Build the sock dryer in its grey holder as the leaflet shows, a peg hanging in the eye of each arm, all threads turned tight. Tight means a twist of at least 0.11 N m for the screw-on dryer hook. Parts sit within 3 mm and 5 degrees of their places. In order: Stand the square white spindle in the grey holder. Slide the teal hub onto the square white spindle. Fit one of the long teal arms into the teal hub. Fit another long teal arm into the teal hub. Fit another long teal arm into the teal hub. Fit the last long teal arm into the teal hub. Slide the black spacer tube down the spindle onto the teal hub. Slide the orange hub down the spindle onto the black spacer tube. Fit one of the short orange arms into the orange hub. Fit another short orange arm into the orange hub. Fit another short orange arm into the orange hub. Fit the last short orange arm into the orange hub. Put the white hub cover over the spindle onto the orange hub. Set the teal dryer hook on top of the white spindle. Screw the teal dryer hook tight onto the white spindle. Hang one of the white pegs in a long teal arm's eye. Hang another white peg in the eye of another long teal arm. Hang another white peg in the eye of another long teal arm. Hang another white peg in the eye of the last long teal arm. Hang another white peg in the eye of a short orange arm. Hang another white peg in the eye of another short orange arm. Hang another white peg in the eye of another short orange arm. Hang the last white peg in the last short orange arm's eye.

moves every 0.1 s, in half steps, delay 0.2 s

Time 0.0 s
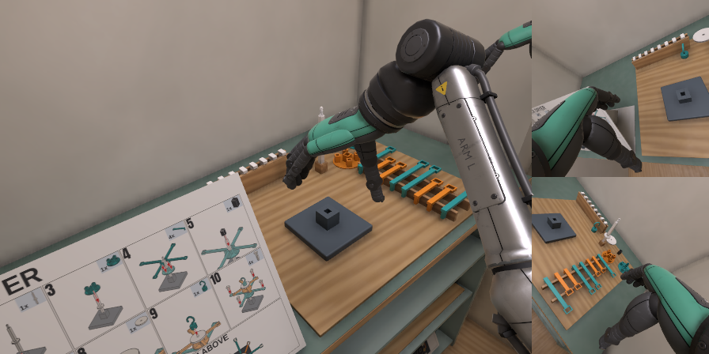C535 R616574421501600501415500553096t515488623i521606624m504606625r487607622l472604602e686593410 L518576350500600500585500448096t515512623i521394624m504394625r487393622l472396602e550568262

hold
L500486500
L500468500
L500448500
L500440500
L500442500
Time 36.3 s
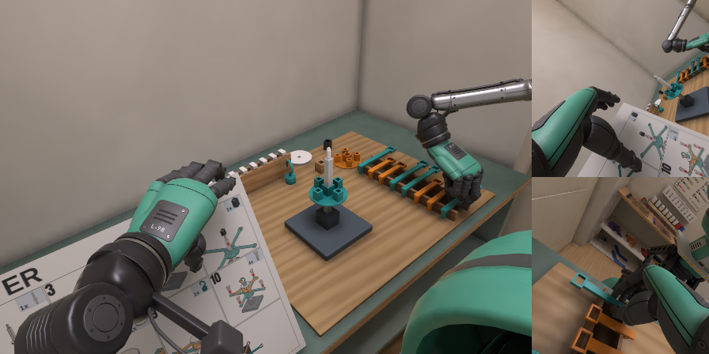C535 R595629400505600493558491419009t515534625i524559626m507559626r490540566l478539560e648565394 L474575332501574567463563432096t515512623i521394624m504394625r487393622l472396602e495607230

Rr500500497
R500486500t503526489i497487495r500500497l501500497
R500466500m499487494r500500497
R498446499r500500497
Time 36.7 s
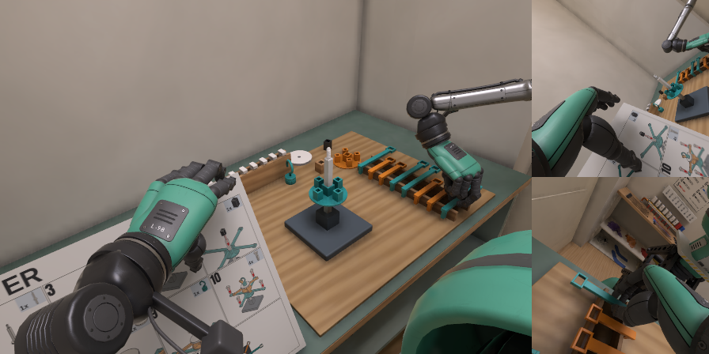C535 R595629400506600492558491419006t515537624i524558626m506558625r490540563l479539557e649564394 L474575332501574567463563432096t515512623i521394624m504394625r487393622l472396602e495607230

R494438498m500488494r500500497l500500498
R480438496500516500500e499478504
R459442491500546500500e494482505
R441444488500568500500r499501498l500501498e497484503
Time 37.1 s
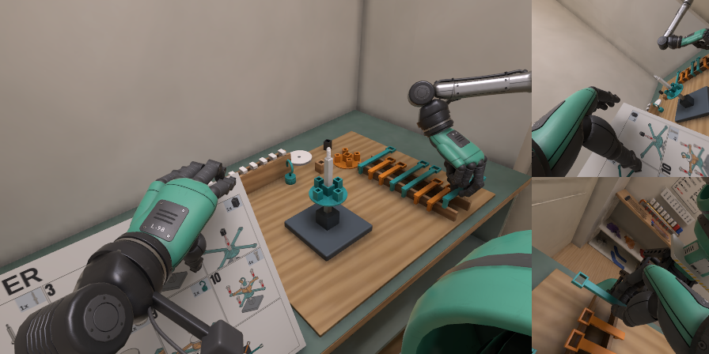C535 R594619400505600493558491419006t515537624i523558626m506558625r491540559l479539554e649561394 L474575332501574567463563432096t515512623i521394624m504394625r487393622l472396602e495607230

R431442487500578500500e499484502
R429440486498580499500
R428440484497580501500
R428440484499580502500r500502499l500501499
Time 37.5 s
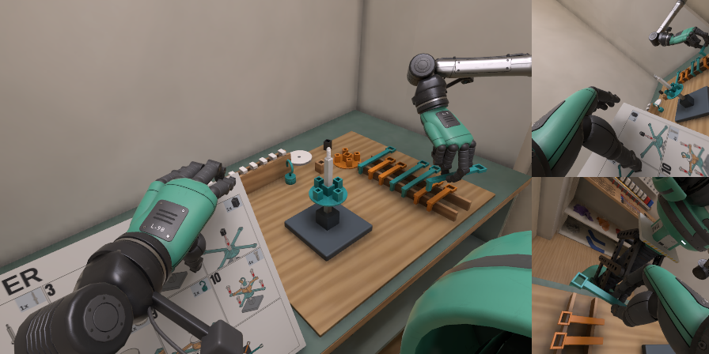C535 R582607397502600492516492402006t515537624i523558626m507558625r490540557l479540552e649558395 L474575332501574567463563432096t515512623i521394624m504394625r487393622l472396602e494607230

R428440484499580502500
R428440484499580502500
R428444484499580502500e517480493
R428450484500580500500e517478493
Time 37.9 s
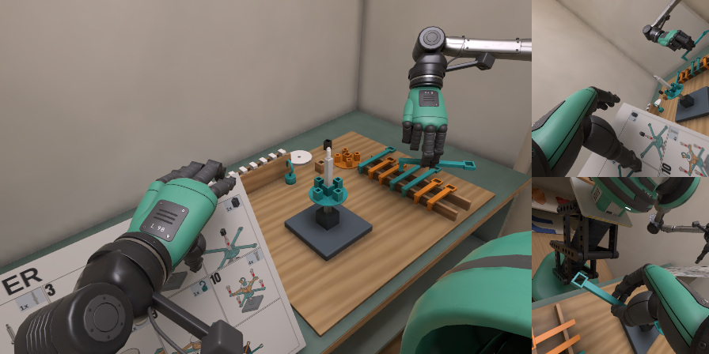C535 R567595394498600492463491408006t515537624i523558626m507558625r490542556l478541551e651555394 L474575332501574567463563432096t515512623i521394624m504394625r487393622l472396602e494607230

R426454483499580502500e510476495
R420456481501580503500
R412456481501580503500
R404460478502578501500
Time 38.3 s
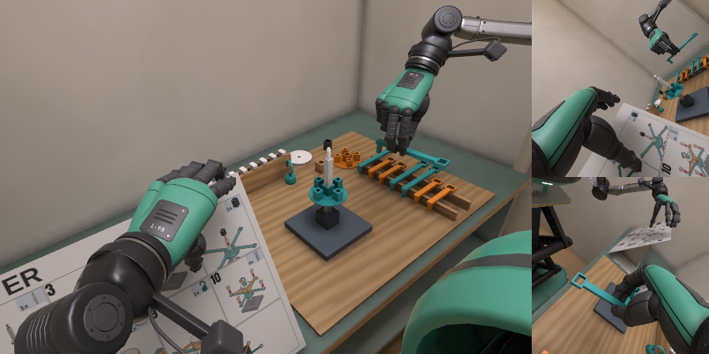C535 R553586391494600494420492441006t515537624i523558626m507558625r490542556l478541551e652551393 L474575332501574567463563432096t515512623i521394624m504394625r487393622l472396602e495607230

R403464476499578502500
R401468475501578503500
R401472475501580503500e407442515
R403476476502580501500
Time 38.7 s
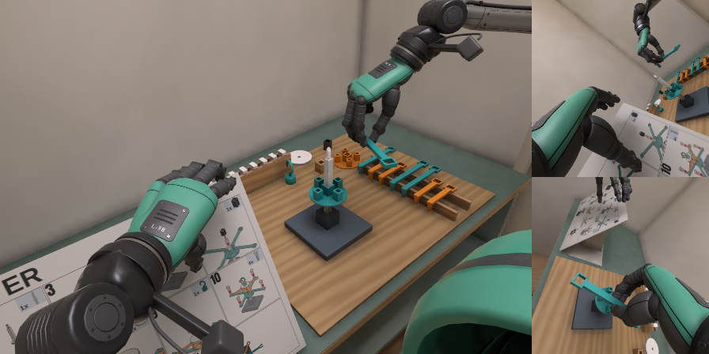C535 R534578387493600498401493491006t515537624i523558626m507558625r490542556l478541551e642544397 L474575332501574567463563432096t515512623i521394624m504394625r487393622l472396602e495607230

R410482478502580501500
R420500481504576501500
R433526485503568503500
R451554489502556501500
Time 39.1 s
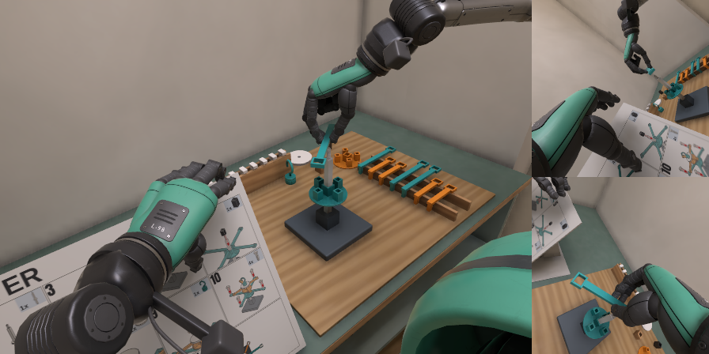C535 R516574383494600502410493544006t515537624i523558626m507558625r490542556l478541551e619533397 L474575332501574567463563432096t515512623i521394624m504394625r487393622l472396602e494607230

R473574494502544501500e432506489
R490584497502534501500e450514493
R498580499502528501500
R500562500502520501500
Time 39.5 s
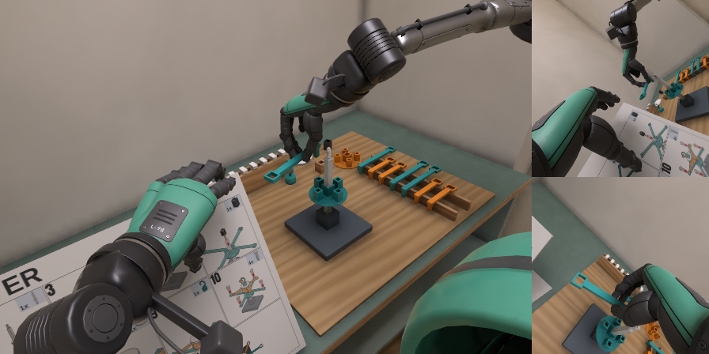C535 R507585381495600505432493573006t515537624i523558626m507558625r490542556l478541551e604534395 L474575332501574567463563432096t515512623i521394624m504394625r487393622l472396602e494607230

R502540501
R500520500500504500500
hold
R500502500
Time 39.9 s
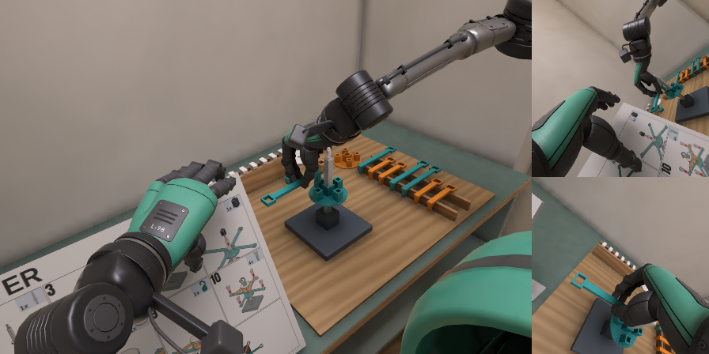C535 R507596381495600506441492580006t515537624i523558626m507558625r490542556l478541551e601537395 L474575332501574567463563432096t515512623i521394624m504394625r487393622l472396602e494607230

hold
hold
R499504497497500501500
R497508495497502501500
R499508496497502501500
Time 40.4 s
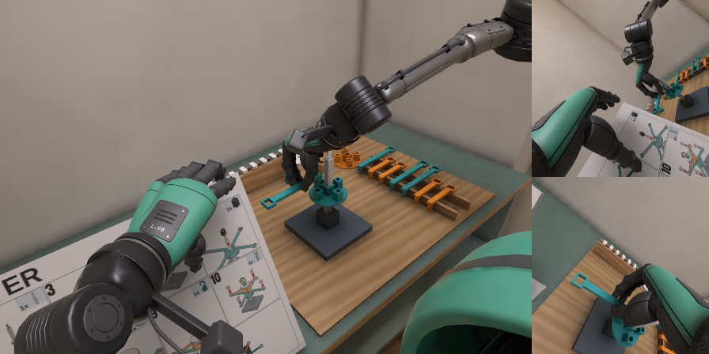C535 R507597381495600506441492581006t515537624i523558626m507558625r490542556l478541551e600538395 L474575332501574567463563432096t515512623i521394624m504394625r487393622l472396602e494607230

R501508498
R500510500
R500512500
R500510500
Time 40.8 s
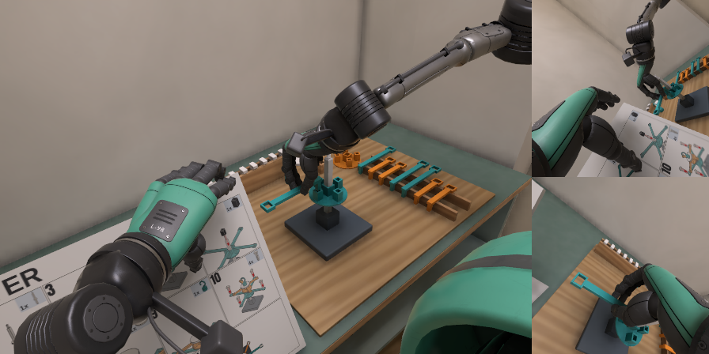C535 R507599381494600505442493581006t515537624i523558626m507558625r490542556l478541551e600539395 L474575332501574567463563432096t515512623i521394624m504394625r487393622l472396602e494607230

R502506501
hold
hold
hold
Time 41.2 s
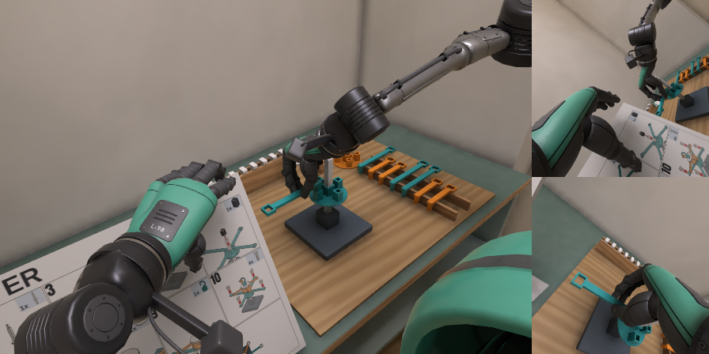C535 R507601381494600505442493581006t515537624i523558626m507558625r490542556l478541551e600540395 L474575332501574567463563432096t515512623i521394624m504394625r487393622l472396602e494607230

R500508500
R500518500
R501520498
R501514498
hold
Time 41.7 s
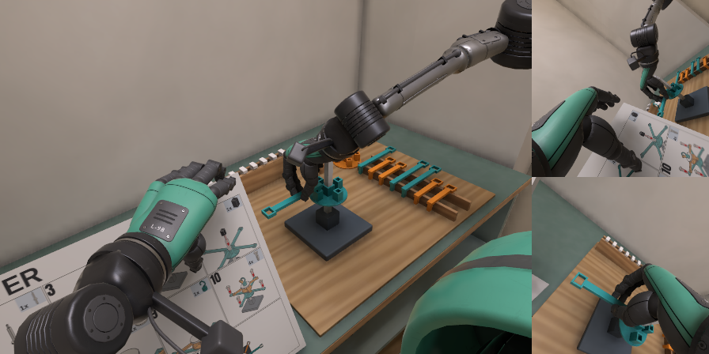C535 R507603381494600505442493581006t515537624i523558626m507558625r490542556l478541551e600541395 L474575332501574567463563432096t515512623i521394624m504394625r487393622l472396602e494607230

R500504500
hold
hold
hold
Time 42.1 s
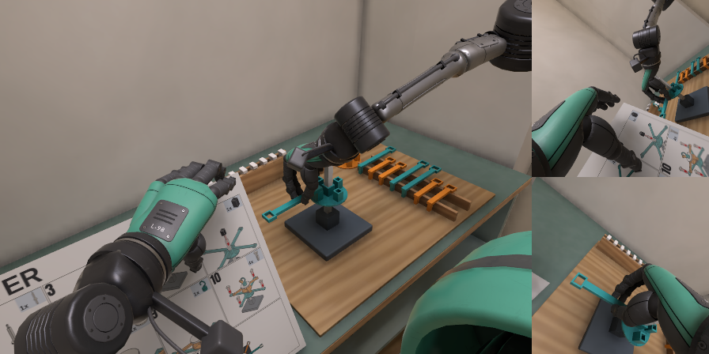C535 R507605380494600505442493581006t515537624i523558626m507558625r490542556l478541551e599542395 L474575332501574567463563432096t515512623i521394624m504394625r487393622l472396602e494607230

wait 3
Rt503523490i499489495m498489495r500501499
Rt501511496i500495498m499495498
Rt500499500i499500500m501500500r500499500
Ri499501500m501501500r500499500
Rt500499500i499502500m501502500
Rt500499500i500502500m500502500
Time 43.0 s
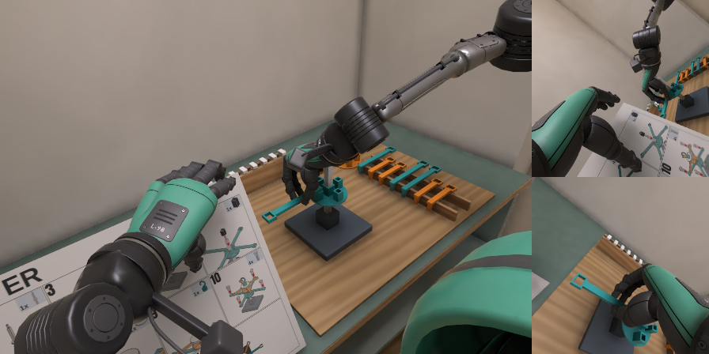C535 R507605381494600505442493581009t515535625i524559626m507559625r490542556l478541551e599542395 L474575332501574567463563432096t515512623i521394624m504394625r487393622l472396602e494607230

Rt500497500i500504500m500504500
Rt500496500
Ri500502500m500502500r500499502l500499501
Rm499500500r500499503l500499503
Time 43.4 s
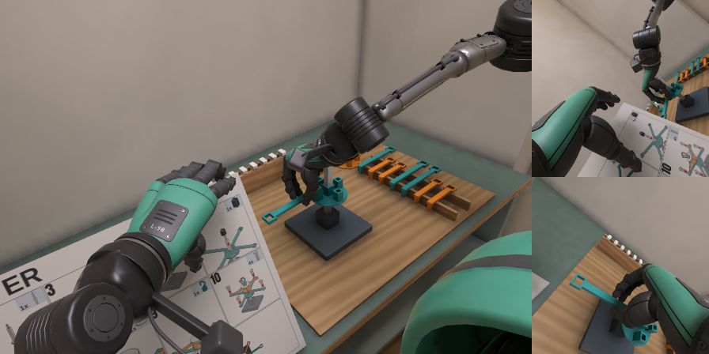C535 R507605381494600505442493581014t515533625i523562626m507562625r490542556l478541551e599542395 L474575332501574567463563432096t515512623i521394624m504394625r487393622l472396602e494607230

R500498500r500499507l501498506
R500484500l501499505e504486499
R501462498e507476498
R501438498r500500502l500500502e509468497
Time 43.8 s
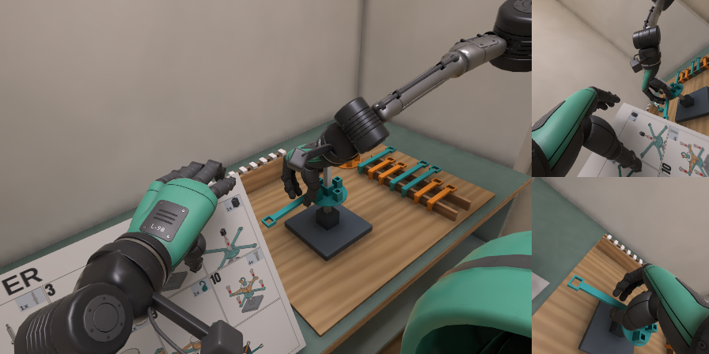C535 R507604381494600505442493581018t515530625i523563626m506563625r490540561l479539555e600541395 L474575332501574567463563432096t515512623i521394624m504394625r487393622l472396602e495607230

R501424498r500500502l500500502e508464494
R502412501r500500502
R503406503r500500502l500500502
R520414510
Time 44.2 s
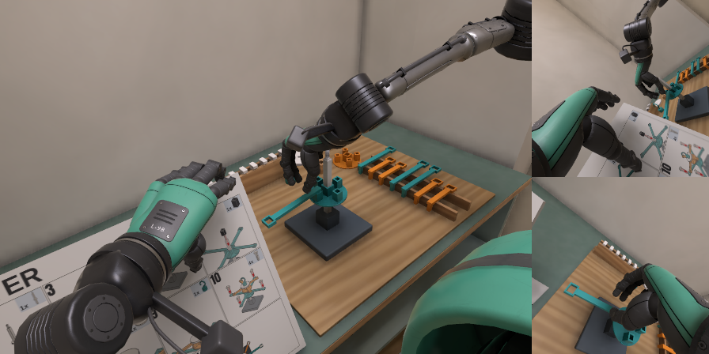C535 R507592380494600505442493581018t515530625i523563626m506563625r490540564l479539558e601534394 L474575332501574567463563432096t515512623i521394624m504394625r487393622l472396602e495606229

R541426523
R568456538
R588492548e598506516
R599520552503500499500e611518514
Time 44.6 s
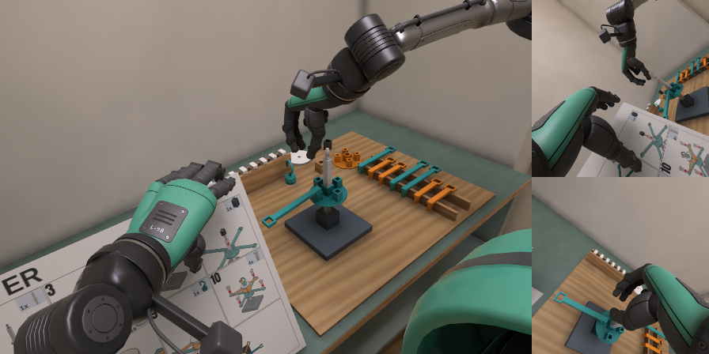C535 R512576383494600505442493581018t515530625i523563626m506563625r490540566l478539560e611530395 L474575332501574567463563432096t515512623i521394624m504394625r487393622l472396602e495606229

R600532554e615524507
R597540553
R595544553
R592556548
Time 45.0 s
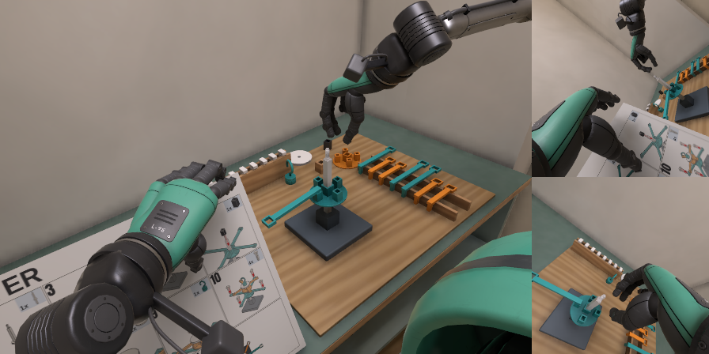C535 R532579394494600506442492581018t515530625i523563626m506563625r490540566l478539560e633535397 L474575332501574567463563432096t515512623i521394624m504394625r487393622l472396602e494607230

R590560547
R586566546
R582572545503500499500
R579574543
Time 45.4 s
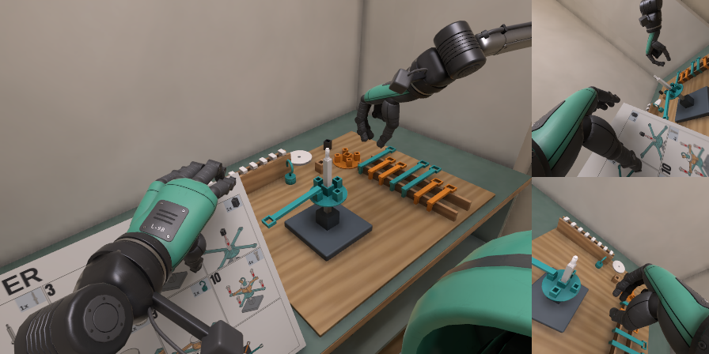C535 R550591403494600506442492581018t515530625i523563626m506563625r490540566l478539560e654545392 L474575332501574567463563432096t515512623i521394624m504394625r487393622l472396602e495607230

R577576541
R579578542
R577578541
R570570537
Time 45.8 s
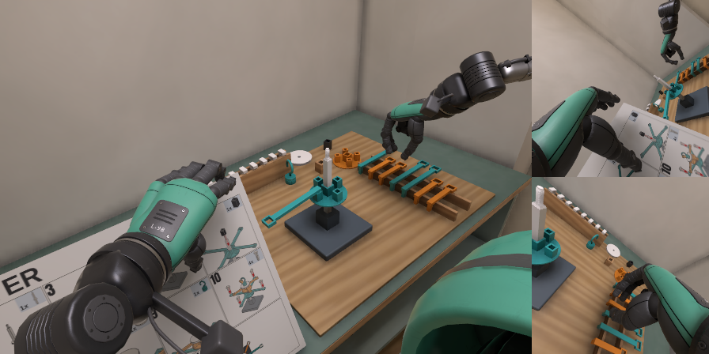C535 R566606412495600507442491581018t515530625i523563626m506563625r490540566l478539560e670553383 L474575332501574567463563432096t515512623i521394624m504394625r487393622l472396602e495607230

R558560531
R536542520
R518526510
R504512501
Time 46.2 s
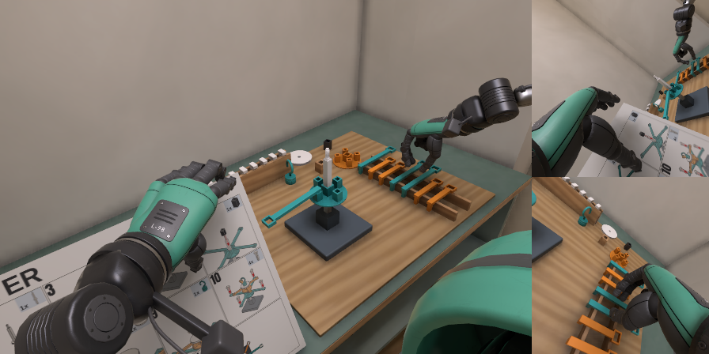C535 R579619419495600507442492581018t515530625i523563626m506563625r490540566l478539560e677555376 L474575332501574567463563432096t515512623i521394624m504394625r487393622l472396602e495607230

R500506500
hold
hold
hold
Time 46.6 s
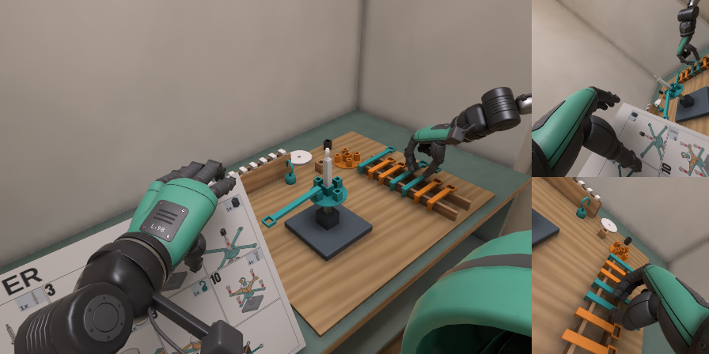C535 R580622420495600507442491581018t515530625i523563626m506563625r490540566l478539560e677556376 L474575332501574567463563432096t515512623i521394624m504394625r487393622l472396602e495607230

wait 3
R498500499
hold
hold
R500516500503500499500
R498530499
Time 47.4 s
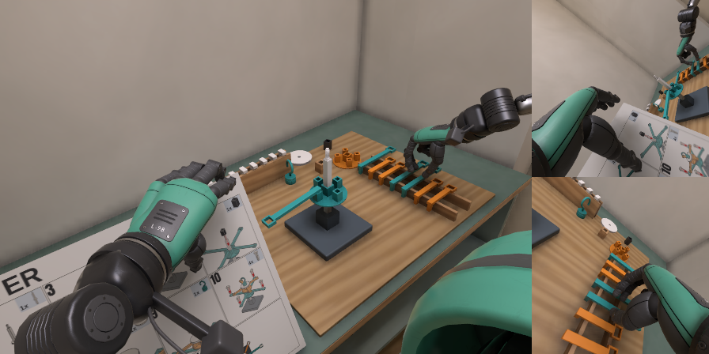C535 R580622419495600507442491581018t515530625i523563626m506563625r490540566l478539560e677556376 L474575332501574567463563432096t515512623i521394624m504394625r487393622l472396602e495607230

R498538499
R499530502
R500518500
hold
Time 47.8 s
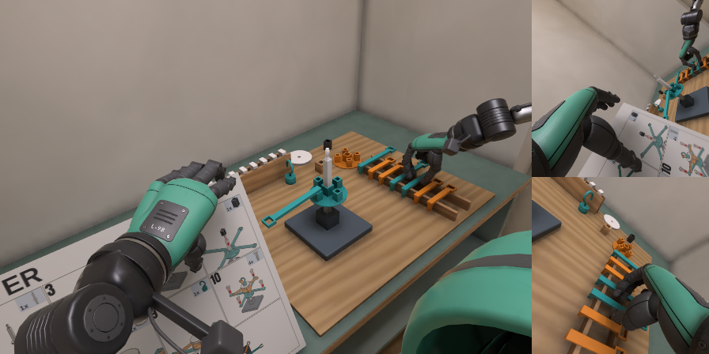C535 R580628420496600508442491581018t515530625i523563626m506563625r490540566l478539560e675556378 L474575332501574567463563432096t515512623i521394624m504394625r487393622l472396602e495607230

hold
hold
Rt500506500i500495500m500495500
hold
Rt500506500i500494500m500495500
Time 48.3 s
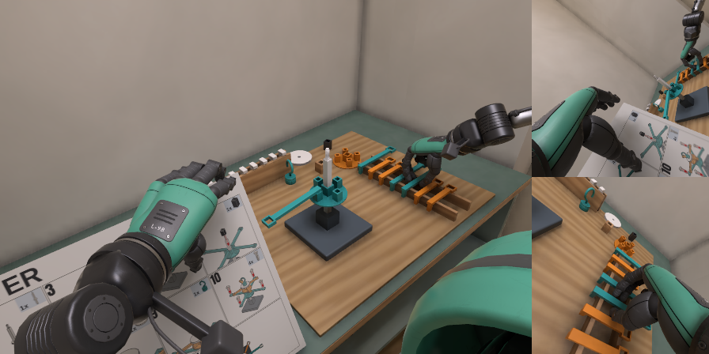C535 R579629420496600508442491581016t515531625i523563626m506562625r490540566l478539560e675556378 L474575332501574567463563432096t515512623i521394624m504394625r487393622l472396602e495607230

Ri500494500
Rt500506498i500497499m500497499
Rt502516494i499493497m499493496r500500498l501500498
Rt503525489i498490495m499489494r500500497
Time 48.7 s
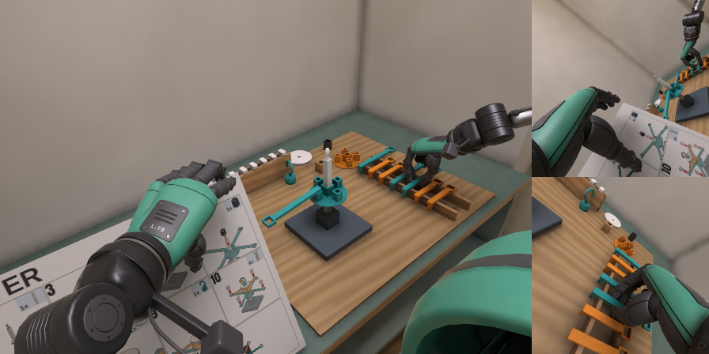C535 R579629420496600508442491581009t515534625i524558626m506558626r490540566l478539560e675556378 L474575332501574567463563432096t515512623i521394624m504394625r487393622l472396602e495607230

Rt503526489i498488495m499488494l501500497
R500488500r500500497
R500466500i497487495r500500497l501500497
R498446499500502500500
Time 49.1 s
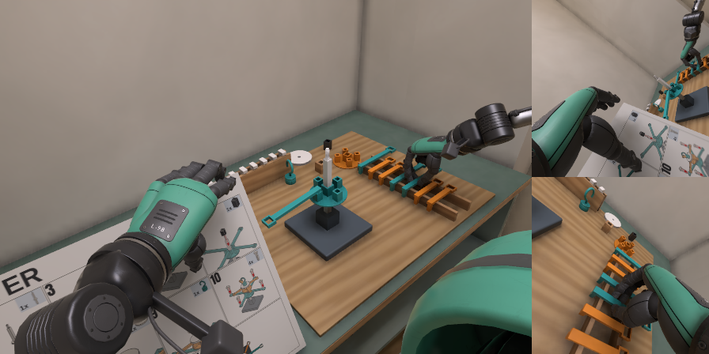C535 R579629420496600508442491581006t515536624i524558625m506558625r490540563l479539557e675556378 L474575332501574567463563432096t515512623i521394624m504394625r487393622l472396602e495607230

R495438496500504500500r500500497l500500498
R477442480498522499500l500500498
R449446455500548500500e435480561
R426450435500570500500r500501498l500501498e378468596
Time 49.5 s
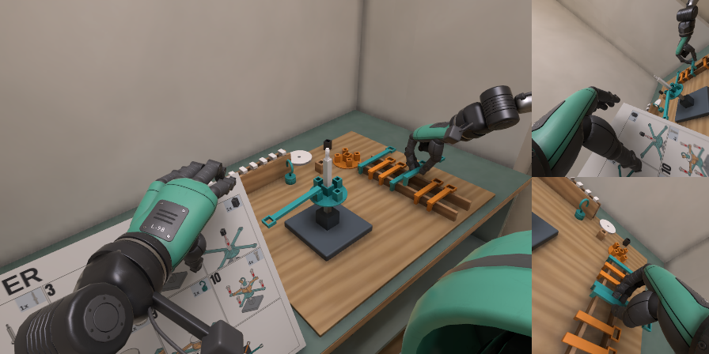C535 R578617418496600508447491584006t515537624i523558625m506558625r490540559l479539554e675555377 L474575332501574567463563432096t515512623i521394624m504394625r487393622l472396602e495607230

R418448428503580499500e333462605
R415452423503582499500e300462590
R413454423503582499500r499501498l500501499e284462562
R411456422503580499500e282448526
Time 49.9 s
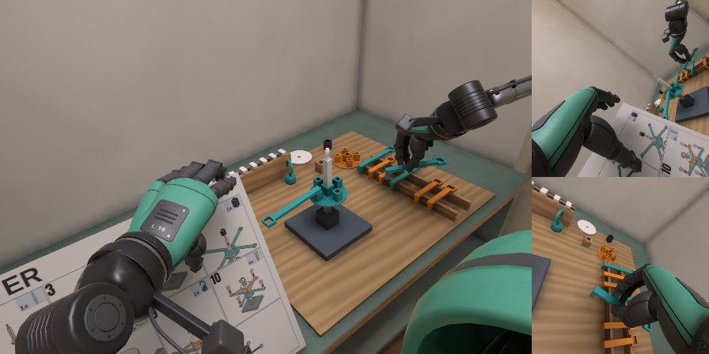C535 R563608405499600510495490599006t515537624i523558625m506558625r491541558l479540552e647549396 L474575332501574567463563431096t515512623i521394624m504394625r487393622l472396602e495607230

R410460419501580498500e291436491
R409458417503580499500e304416458
R410464418503582499500r500502499l500501499e323420430
R416468426503576499500e355436421
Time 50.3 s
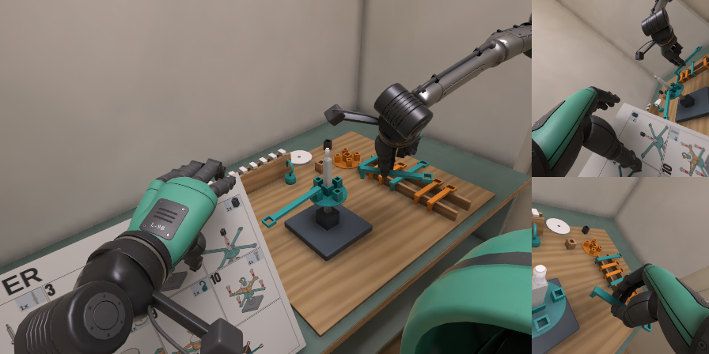C535 R546600389505599510547489587006t515537624i523558625m506558625r490542556l478541551e606537396 L474575332501574567463562431096t515512623i521394624m504394625r487393622l472396602e495607230

R431482439502562501500e390462428
R454496458500540500500e432482449
R481506481499520502500e467486471
R497514497e491492489
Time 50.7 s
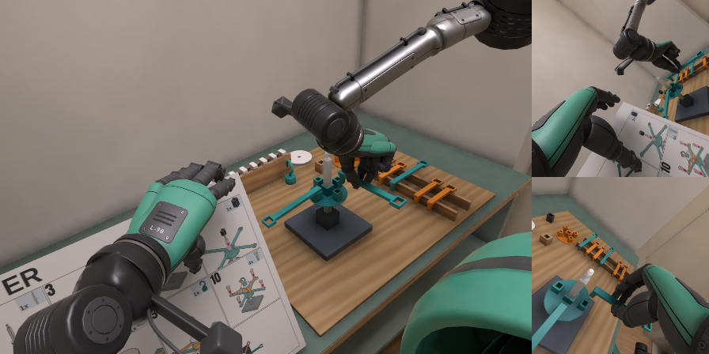C535 R532595377510599508579487560006t515537624i523558625m506558625r490543555l478542550e583527382 L474575332501574567463563432096t515512623i521394624m504394625r487393622l472396602e495607230

R501508503e496490492
R500504500e496490492
hold
hold
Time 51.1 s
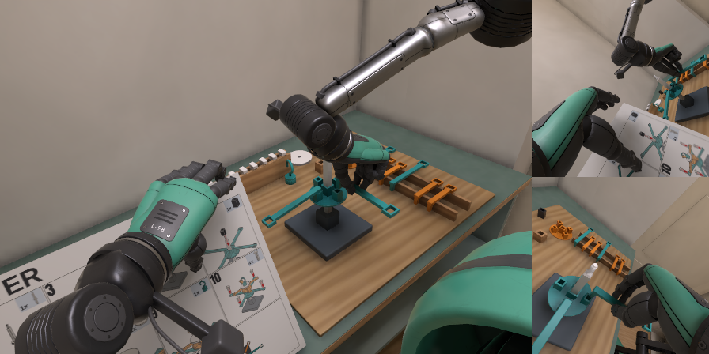C535 R532597376509599508581488557006t515537624i523558625m506558625r490543555l478542550e581525380 L474575332501574567463563432096t515512623i521394624m504394625r487393622l472396602e495607230

hold
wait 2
R498500499499496496500
R496500499498494493500e491494489
R496502499e488488484
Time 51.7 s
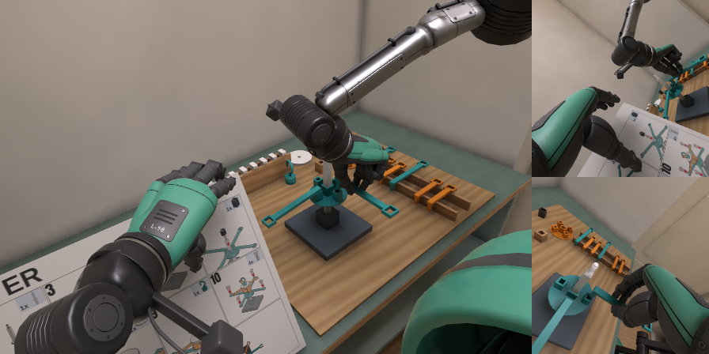C535 R531597376509599508581488558006t515537624i523558625m506558625r490543555l478542550e581525380 L474575332501574567463563432096t515512623i521394624m504394625r487393622l472396602e495607230

R498504499e490486484
R502508501e495490490
R502512501e494494492
R502510501e493492489
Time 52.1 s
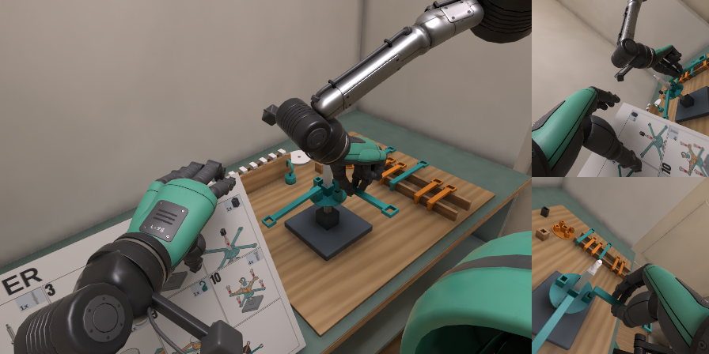C535 R531598376512599507579486560006t515537624i523558625m506558625r490543555l478542550e579523377 L474575332501574567463563432096t515512623i521394624m504394625r487393622l472396602e494607230

R499506502e493488487
Rt502524490
hold
hold
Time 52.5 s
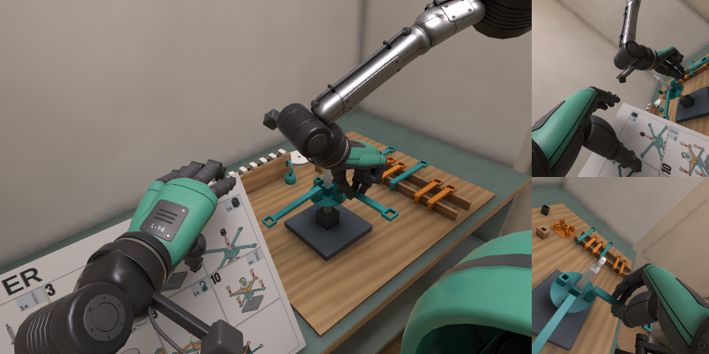C535 R531600376512599507579486560006t515537624i523558625m506558625r490543555l478542550e578521375 L474575332501574567463563432096t515512623i521394624m504394625r487393622l472396602e495607230

hold
hold
R500510500
R500518500
R500520500
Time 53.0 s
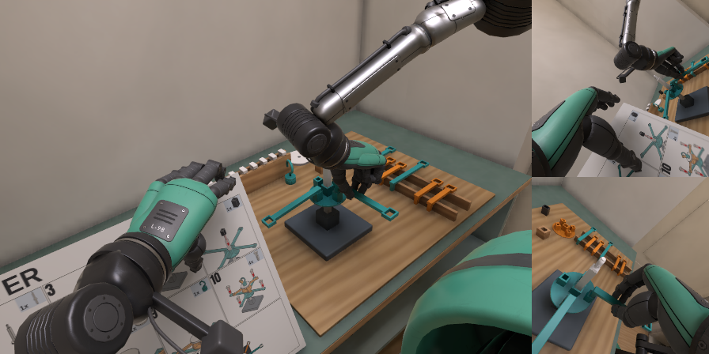C535 R531600376512599507579486560006t515536624i523558625m506558625r490543555l478542550e578521375 L474575332501574567463563432096t515512623i521394624m504394625r487393622l472396602e495607230

R500514500e498516508
R500510500e498516508
Re500510506
hold
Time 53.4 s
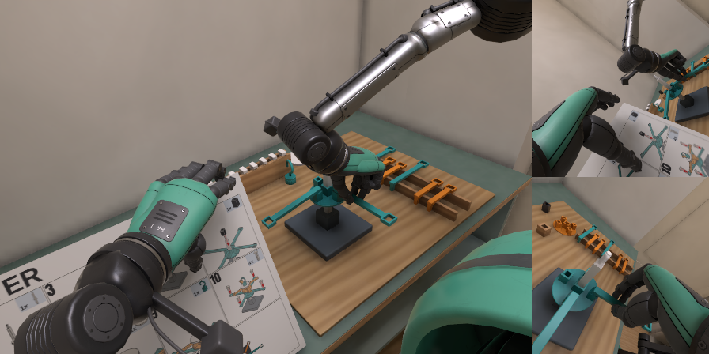C535 R531604376512599507579486560006t515536624i523558625m506558625r490543555l478542550e577524376 L474575332501574567463563432096t515512623i521394624m504394625r487393622l472396602e495607230

hold
hold
hold
Rt501518493i499490496m500491496
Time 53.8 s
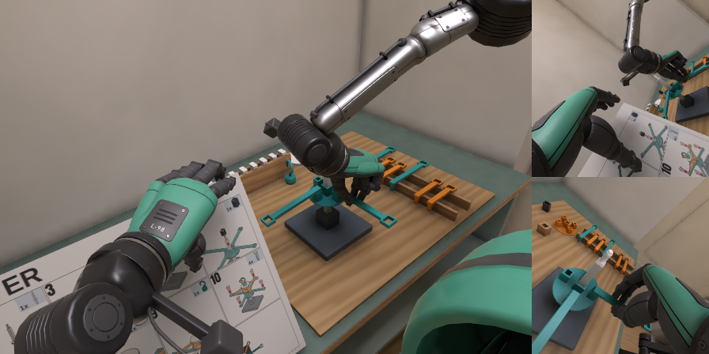C535 R531604377512599507579486560006t515536624i523558625m506558625r490543555l478542550e577525377 L474575332501574567463563432096t515512623i521394624m504394625r487393622l472396602e495607230

Rt500506498i500497499m500497499
Rt500499500i500501500m500501500
Rt500499500
Rt500499500i499502500m500502500
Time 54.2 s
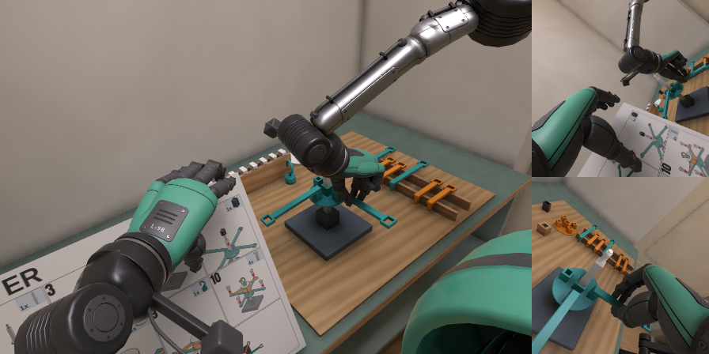C535 R531604377512599507579486560009t515535624i524559625m506559625r490543555l478542550e577525377 L474575332501574567463563432096t515512623i521394624m504394625r487393622l472396602e495607230

Rt500498500i500502500m500502500
Rt500497500i500504500m500504500
Ri500503500m500502500
Rr500498504l500498504
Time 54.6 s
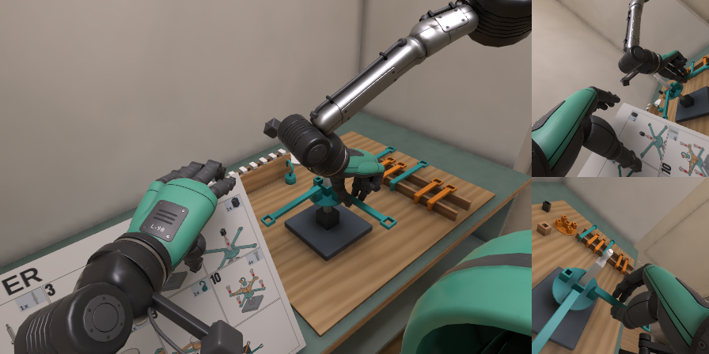C535 R531604377512599507579486560014t514533624i523561626m506561625r490543555l478542550e577525377 L474575332501574567463563432096t515512623i521394624m504394625r487393622l472396602e495607230

Rl501497504
R501496498i501500500r500498507l500499504
R501478498m500501500l500500502
R502460501500498500500r500500502l500500502
